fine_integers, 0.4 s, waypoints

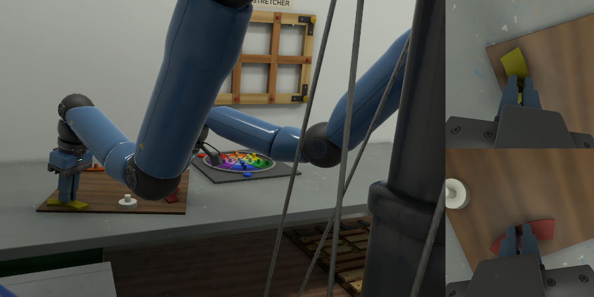R 549 177 35, 20 34 -92, 87 -50 0, 10. L 553 432 32, 15 15 -98, 71 -70 0, 10. Base. Camera -425 405 409, 90 -35 -26, -35 -94 4
54882,17664,3527,-25071,-14525,-5109,986,55315,43167,3240,-28128,-11734,-2945,1030,0,0,0

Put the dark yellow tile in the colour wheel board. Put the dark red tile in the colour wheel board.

55230,17482,7165,-25187,-14374,-5138,29,55399,42847,6954,-28247,-11490,-2968,25,9,2,0
